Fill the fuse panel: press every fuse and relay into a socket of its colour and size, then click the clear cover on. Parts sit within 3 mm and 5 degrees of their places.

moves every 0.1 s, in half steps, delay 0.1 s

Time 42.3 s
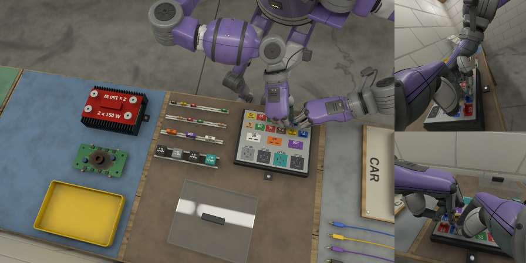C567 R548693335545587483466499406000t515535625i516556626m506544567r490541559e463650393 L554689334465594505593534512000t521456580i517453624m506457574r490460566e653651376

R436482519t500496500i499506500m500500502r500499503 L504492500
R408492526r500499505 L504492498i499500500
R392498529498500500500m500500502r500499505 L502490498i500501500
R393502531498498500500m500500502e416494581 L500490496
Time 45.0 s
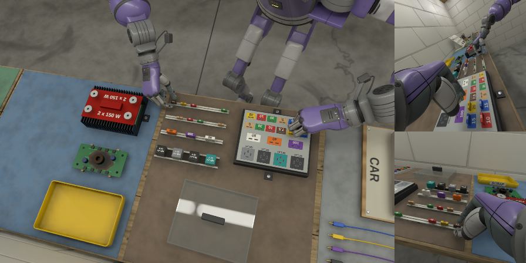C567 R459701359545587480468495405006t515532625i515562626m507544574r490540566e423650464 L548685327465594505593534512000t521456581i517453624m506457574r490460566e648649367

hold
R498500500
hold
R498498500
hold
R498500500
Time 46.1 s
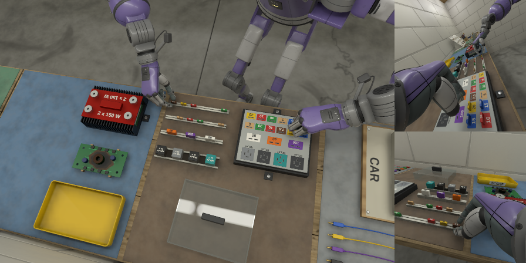C567 R458701360545587480468495405002t515535625i516559626m507544574r490540566e423650464 L548685327465594505593534512000t521456581i517453624m506457574r490460566e648649367

Rt500506500i501494500
Rt500503499i500497499
Rt501507497i501494497m500500499
Rt501511496i502490496m500500497r500500497
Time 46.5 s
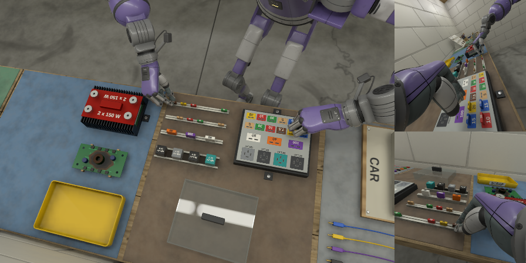C567 R458701360545587480468495405000t515539626i516556627m507544574r490540566e423650464 L548685327465594505593534512000t521456581i517453624m506457574r490460566e648649367

R500498500t501513495i502490495
R500488500t501512496i502489496m500500497r500500497
R502474500m500500497r500500497
R506454497m500500497
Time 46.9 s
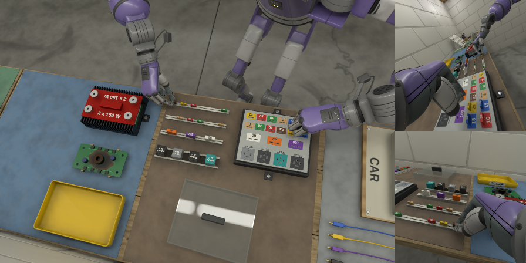C567 R458700360545587480468495405000t515540624i517555626m507544571r490540563e423650464 L548685327465594505593534512000t521456581i517453624m506457574r490460566e648649367

R515440494m500500497r500500497e499472494
R544446483
R575466472m500500497r500501497
R591484464
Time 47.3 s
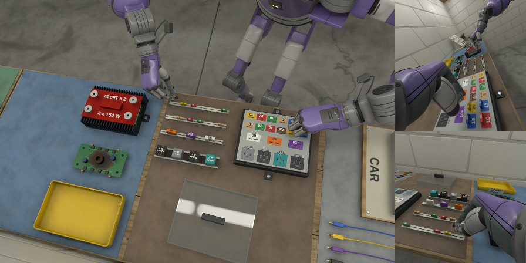C567 R463689358545587480468495405000t515540624i517555626m507544567r490540559e423645462 L548685327465594505593534512000t521456581i517453624m506457574r490460566e648649367

R595496462m500500497r500501498
R597500462e513496414
R599500461e522494407
R599500461m500501499r500501499e528500405 Le500500504
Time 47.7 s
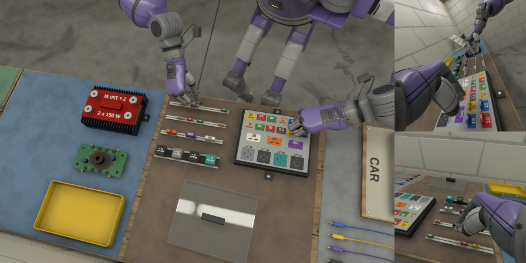C567 R486687349545587480468495405000t515540624i517555626m507544564r490542557e426644439 L548685327465594505593534512000t521456581i517453624m506457574r490460566e648649367

R599500463e534504406
R599500463e546504403
R597498462498502500500e549500410
R597500462
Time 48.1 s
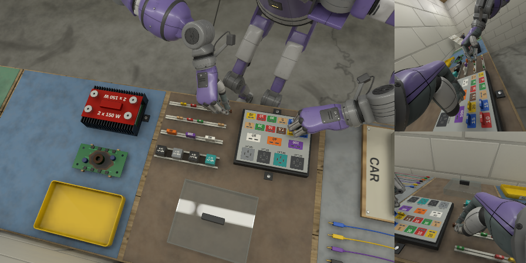C567 R505687342545587480468495405000t515540624i517555626m507545563r490542556e433644424 L548685327466594505593534512000t521456581i517453624m506457574r490460566e648650367

R599500461
R597502464
R593502466
R583508469t502511497r500501500
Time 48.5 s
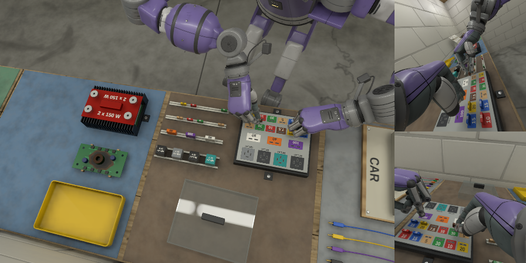C567 R528687333545587480467495406000t515540624i517555626m507545563r490542556e451645402 L548685327465594505593534512000t521456581i517453624m506457574r490460566e648649367

R564514475
R537522486
R514526495
R502518500
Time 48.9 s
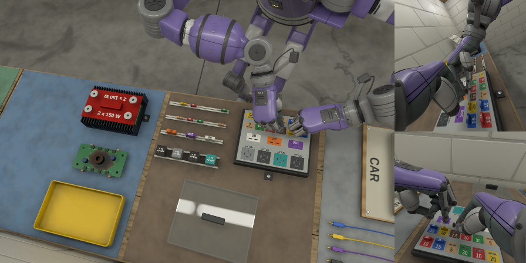C567 R540690329544587480467495406000t516541625i517556626m507545563r490543556e458647396 L549685327465594505593534512000t521456581i517453624m506457574r490460566e648649367

hold
hold
R498502502502506498500 L488508503
R496504504504510496500 L479516506
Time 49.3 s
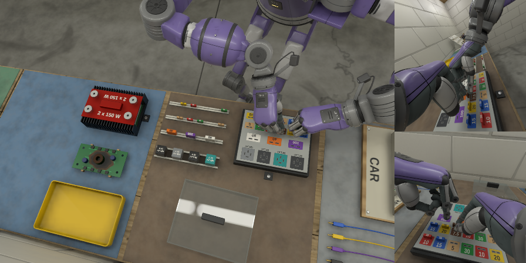C567 R540692329544587479467494406000t516541625i517556626m507545563r490543556e459649396 L548685327465594505593534512000t521456581i517453624m506457574r490460566e648649367

R496504504502506496500 L477520506
R498504502 L482518504
R500504500 L490516503
R500504500 L498514500
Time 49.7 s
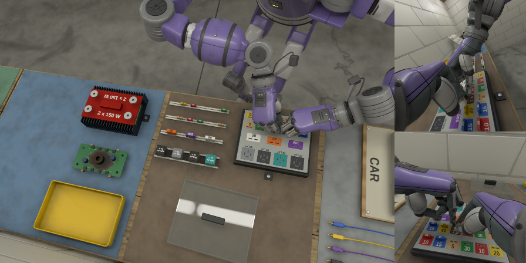C567 R539693330546586478463496407000t516541625i517556626m507545563r490543556e458650396 L544689328465594505593534512000t521456581i517453624m506457574r490460566e646649364

R500504500 L500516500
R500506500 L500518500
R500506498 L500520502
R500506498 L500526502
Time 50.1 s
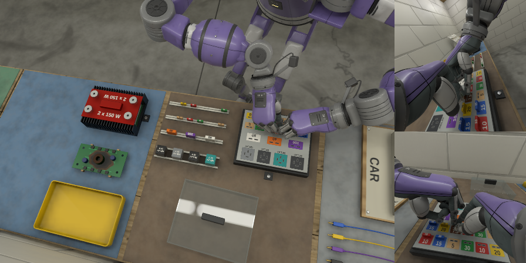C567 R540694330546586478463496407000t516541625i517556626m507545563r490543556e458651396 L544691328465593505593534512000t521456581i517453624m506457574r490460566e646649364

R500506498t503510496 L500532502
R500506498 L498536504
hold
L500530504i499498501
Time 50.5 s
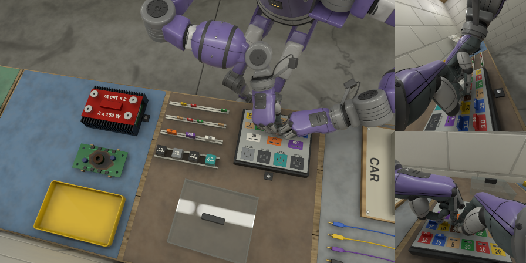C567 R540695330545586478463496407000t516541624i517556626m507545563r490543556e459651396 L544693328464593504593536513000t521456581i518454624m506457574r490460566e646649364

hold
hold
Rt502507498i501491497 L498512502i499497501
Rt501502499i500497499 L500494500
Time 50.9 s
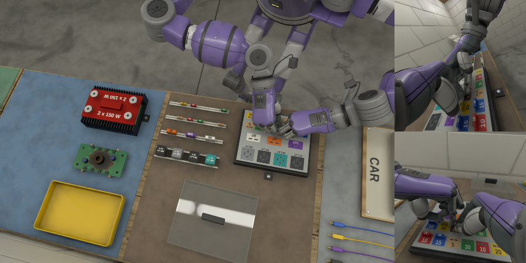C567 R540695330546586478463496407000t516541624i517556626m507545563r490543556e458651396 L544693328464593504593536512000t521456580i517453624m506457574r490460566e646649364

R500498500t500499500i500501500 L504480498
R498492500t500499500i500502500 L508470497
R486482503t500499500i500502500e489480507 L510474499i500501500
R467476508t500498500i500502500 L508484499
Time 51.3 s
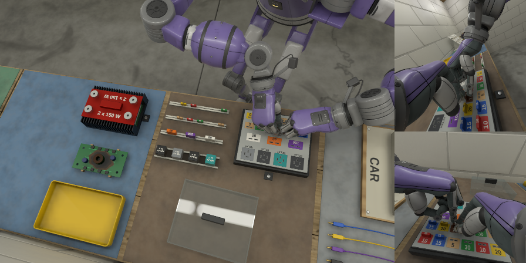C567 R539694329546586479463496407000t516539625i517558626m507545563r490543556e458651396 L545690328465594505593534512000t521456581i517450625m506457574r490460566e646649364

R433484513t500494500i499505500m500500502r500499502 L506488501
R406494520500496502500t500494500m500499505r500499505 L508486503
R392498523i499502499m500499504r500499505 L511488511
R390502524498494502500t499498500m500499507r500499505 L512492517e512508521
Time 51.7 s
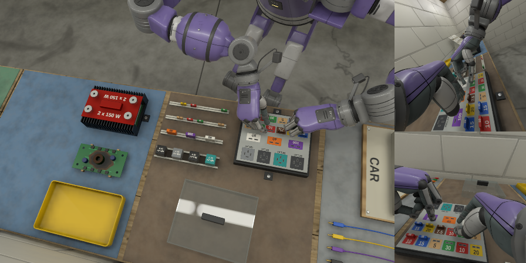C567 R526691332545587479464496407004t516534625i516562626m507544565r490542558e448647404 L546686328465594505593534512000t521456581i517452625m506457574r490460566e647649366

R394506523498494502500r500499505 L510496519e512508521
R398512521500496502500m499500505r500498504 L510500519e510506519
R419528517r500499503 L508502517500500500500e510504519
R451544511 L508502515e505504514
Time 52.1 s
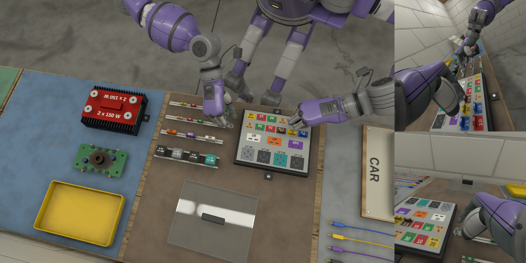C567 R503692337545587479467494406005t515532625i516562625m507543572r490541565e434647421 L549685332465594505593534512000t521456581i517452625m506457574r490460566e650650370

R478544504m500500501 L507502511
R494530501 L505502508
R500516500 L503500506
R502506500
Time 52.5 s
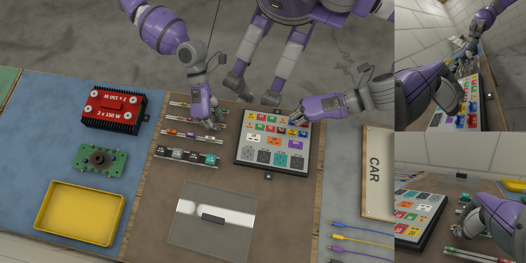C567 R496701338545587480468495406005t515532625i516562625m506543574r490540566e431652426 L550685334465594505593534512000t521456581i517452625m506457574r490460566e651651373

L500500500
hold
Rt500503500i500498500
Rt500505500i500496500
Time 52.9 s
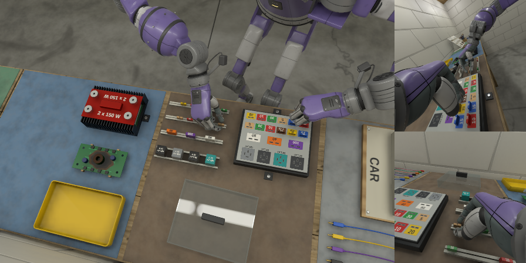C567 R497701338545587480468495406005t515532625i516562625m506543574r490540566e431652426 L550685335465594505593534512000t521456581i517452625m506457574r490460566e651651373

Rt500505500i500496500
Rt500505500i500495500
Rt500505500i500495500
Rt500505500i500495500
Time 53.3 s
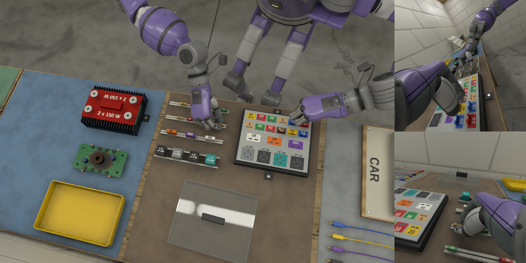C567 R497701338545587480468495406000t515538625i516557626m506543574r490540566e431652426 L550685335465594505593534512000t521456581i517452625m506457574r490460566e651651373

Rt500503499i500498499
Rt501507497i501494497m500500499r500500499
Rt501511496i502490496m500500497r500500497
Rt501510496
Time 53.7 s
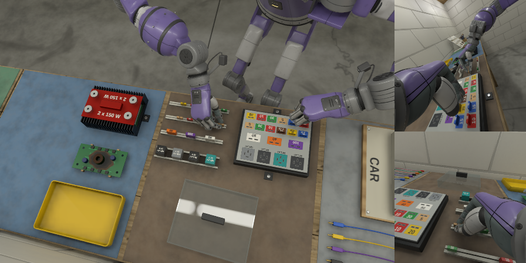C567 R497701338545587480468495406000t515540624i516556625m506543574r490540565e431652426 L550685335465594505593534512000t521456581i517452625m506457574r490460566e651651373

R500498500m500500497r500500497
R500488500m500500497r500500497
R500472500m500500497
R508450499m500500497r500500497
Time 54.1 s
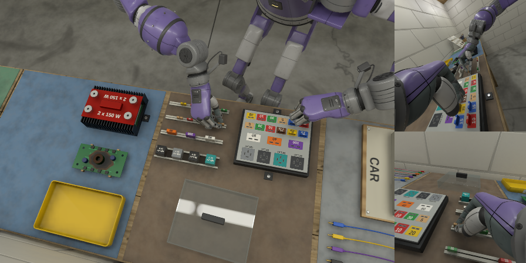C567 R497699338545587480468495406000t515540624i517555625m506544570r490540561e431652426 L550685335465594505593534512000t521456581i517452625m506457574r490460566e651651373

R520436498e507454487
R554448498m500500497r500501497
R588468497
R606488495m500500497r500501498
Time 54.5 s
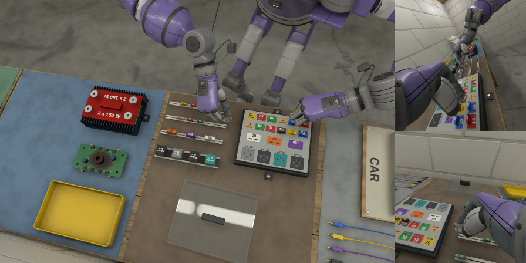C567 R505688338545587480468495406000t515540624i517555625m506544566r490541558e433644423 L550685335465594505593534512000t521456581i517452625m506457574r490460566e651651373

R610496494500502500500
R608500495
R606500495m500501498r500501499e573496428
R594508496
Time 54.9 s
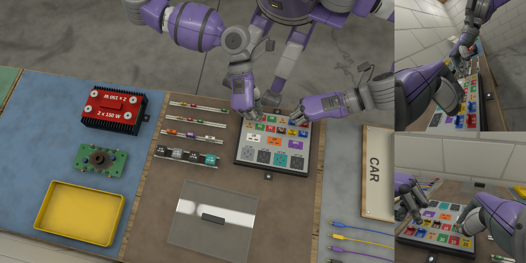C567 R528687337544587480467495406000t515540624i517555625m506544564r490542557e445644407 L550685335465594505593534512000t521456581i517452625m506457574r490460566e651651373

R576514498
R544522499
R516526498
R502518500
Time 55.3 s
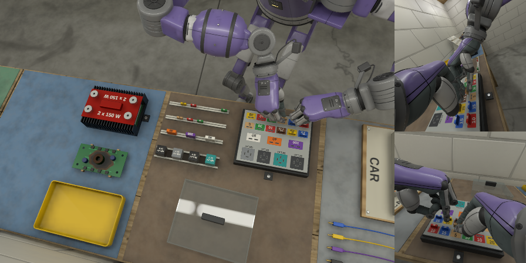C567 R542691337544587480467495406000t515540624i517555625m506545563r490543556e457646397 L550685335465594505593534512000t521456581i517452625m506457574r490460566e651650373

hold
hold
hold
R500502502500512498500 L488508503
R500502504500520496500 L477516506
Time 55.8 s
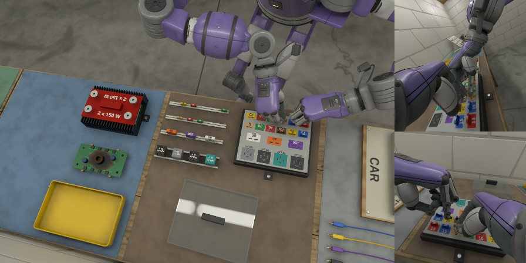C567 R542692337544587479466495406000t515540624i517555625m506545563r490543556e458648396 L550685335465594505593534513000t521456581i517452625m506457574r490460566e651650372

R500504504500514498500 L477518506
R500504502500506500500 L482518504
R500506500 L490516503
L496514500
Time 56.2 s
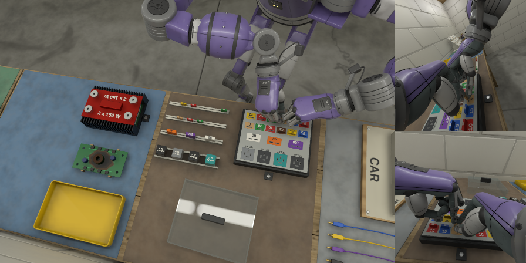C567 R542693337544586475457495410000t515540624i517555625m506545563r490543556e460649395 L546689336465594505593534512000t521456581i517452625m506457574r490460566e650650370

R500504500t502509497 L500516500
R500506500 L500518502i500501500
R500506500 L500520502
R500504500 L500524502
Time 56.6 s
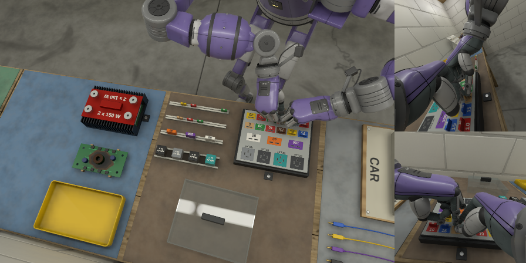C567 R542694337543586475457495410000t515540624i517555625m506545563r490543556e460649395 L545692336465593505593535512000t521456581i517452625m506457574r490460566e649650369

R500506498 L500530502
R500508498 L500536504i500499500
L500534504
Rt503507498i501491497 L500528504i500498501
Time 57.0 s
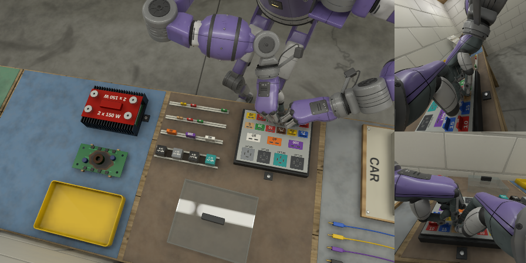C567 R542695337544587475457495410000t515540624i517556626m506545563r490543556e460650395 L545693336464593504593536513000t521456580i517453624m506457574r490460566e649650369

Rt502504499i500494498m500500501r500500501
Rt502503499i500495498m500500503r500500502
Rt501502500i500496499m500500502 L498526504
Rt500501500i500498500m500500499r500500499 L498512502
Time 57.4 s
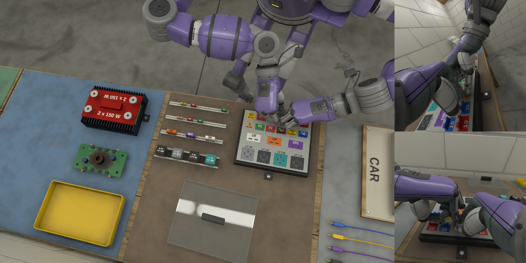C567 R542695337543587475457495410000t515540624i516557626m506545564r490543557e460650395 L545693336463593504592536513000t521456581i517452625m506457574r490460566e650650370

R500500498t500499500i501500500 L500496500
R500498498t500498500i500501500 L502482498
R498494500t500498500i500502500 L508472497i500501500
R488484501t500498500i499503500 L508476497
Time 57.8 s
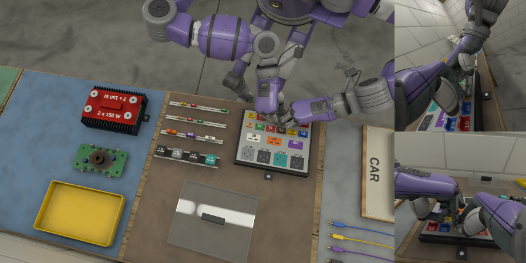C567 R542695337544587475457495410000t515539624i516557626m506545563r490543556e460650395 L546692336465594505593534512000t521456581i517451625m506457574r490460566e649650369

R472476503t500495500i499504500m500500501r500499502 L506486499
R444482506t500495500i499503499m500499505r500499505 L504490500
R418490509500498500500t500496500m500499504r500498506 L504490498
R402498508500494500500m500499507r500498506 L502490496
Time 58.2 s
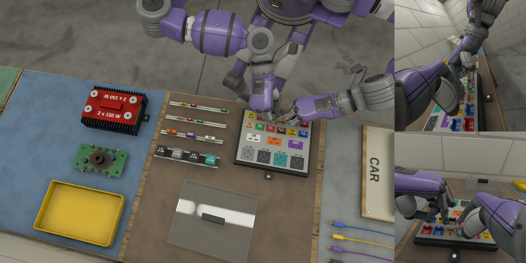C567 R536691338543587475457495410003t515534624i515561626m506544565r490542558e454647399 L547688335465594505593534512000t521456581i517452625m506457574r490460566e650650371

R400500508500494502500t500499500r500499505 L499490494
R399502511500494502500m500500505e432490580 L495492490
R399502511500492500500t500499500e440488583 L491494487
R400500508500492500500m500500502r500500501 L487496487
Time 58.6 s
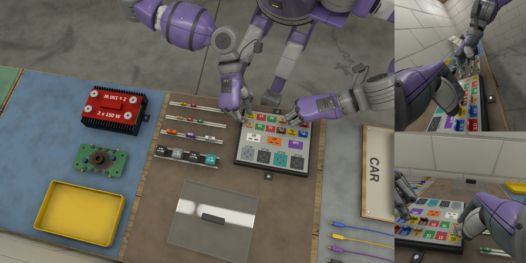C567 R514691340544587477461495408005t515533624i515562625m507543572r490540565e439646414 L547686334465594505593534513000t521456581i517452625m506457574r490460566e650650370

R400502508500494502500m500500502 L485498488
R399502511500494502500 L487502489
R399502511500494502500 L487502491
R403508510 L489502491
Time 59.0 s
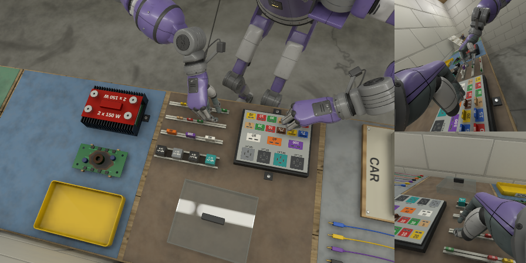C567 R490691342544587479467494406006t515532624i515562625m507543574r490540566e427644436 L544685331465594505593534512000t521456581i517452625m506457574r490460566e647649365

R410516507500498500500 L491500491
R436530505e490504535 L493500493
R464542504 L493502495
R488538501 L493502495
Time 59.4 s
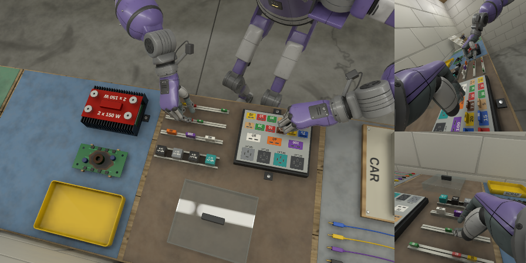C567 R474695344545587480468494405006t515532624i515562625m507543574r490540566e425645443 L542685329465594505593534512000t521456581i517452625m506457574r490460566e646649364

R498528500 L493500495
hold
R500504500
hold
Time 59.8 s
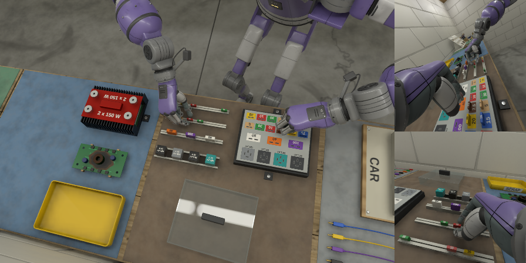C567 R472701344544587480468494405006t515532624i515562625m507543574r490540566e425648443 L541685329465594505593534512000t521456581i517452625m506457574r490460566e645648362

hold
hold
R498500500
hold
R498500500
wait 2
Rt500502500i500498500
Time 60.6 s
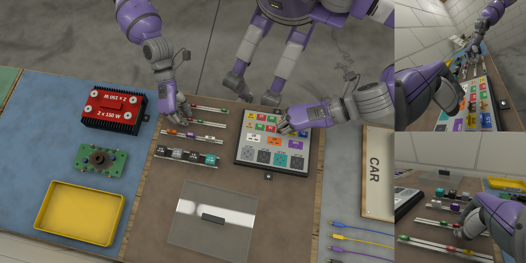C567 R472701344544587480468494405006t515532624i515562625m507543574r490540566e425648443 L541685329465594505593534512000t521456581i517452625m506457574r490460566e645648362

Rt500505500i500496500
hold
Rt500504500i500496500
Rt500504500i500496500
Rt500504500i500495500
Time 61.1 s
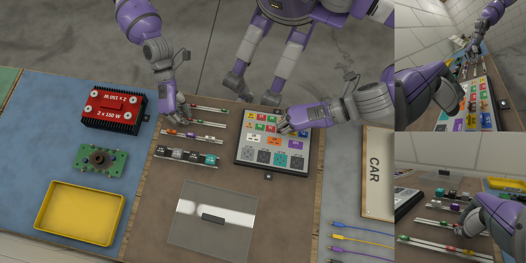C567 R472701344544587480468494405000t515537624i516558625m507543574r490540566e425648443 L541685329465594505593534512000t521456581i517452625m506457574r490460566e645648362

Rt500504500i500495500
Rt501502499i501497499
Rt501507497i501493497m500500498r500500498
Rt501510496i502491496m500500497r500500497
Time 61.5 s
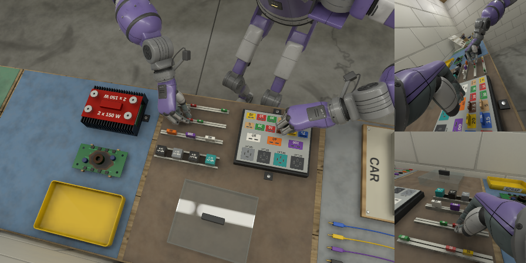C567 R472701344544587480468494405000t515538625i516555626m507543574r490540566e425648443 L541685329465594505593534512000t521456581i517452625m506457574r490460566e645648362

R500498500m500500497r500500497
R500488500t501510497i502491497m500500497r500500497
R502476500m500500497r500500497
R504456500m500500497r500500497
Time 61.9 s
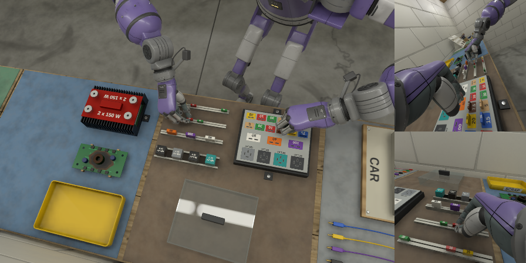C567 R472700344544587480468494405000t515539624i517555625m507543571r490540562e425647444 L541685329465594505593534512000t521456581i517452625m506457574r490460566e645648362

R514442497
R543446489t501509497i501490496m500500497r500501497
R573464482e515474452
R592482478m500500497r500501498
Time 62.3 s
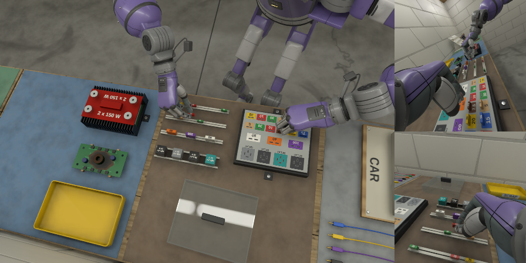C567 R478689342545587480468494405000t515540624i517555625m507543567r490541558e426641439 L541685329465594505593534512000t521456581i517452625m506457574r490460566e645648362

R600494477
R600500479m500501498r500501499
R598500478
R598502478e544502423
